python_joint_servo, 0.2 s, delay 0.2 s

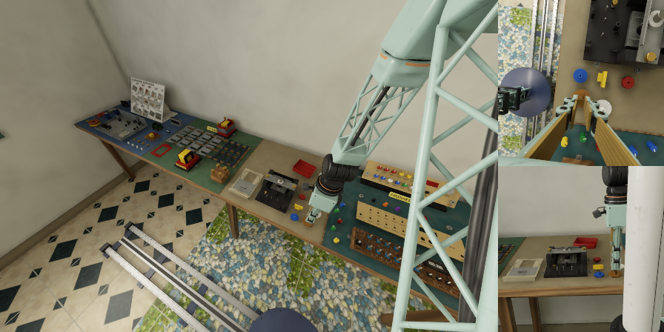R joints -19 39 138 2 3 -73, 515 170 52, 0 0 -100, 100 0 0, 16. Torso joints 151. Camera 51 248 782, 61 33 -72, 48 -88 0
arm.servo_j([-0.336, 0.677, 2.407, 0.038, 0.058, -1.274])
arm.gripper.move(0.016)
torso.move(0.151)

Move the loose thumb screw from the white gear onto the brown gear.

arm.servo_j([-0.338, 0.692, 2.408, -0.032, 0.041, -1.202])
arm.gripper.move(0.010)
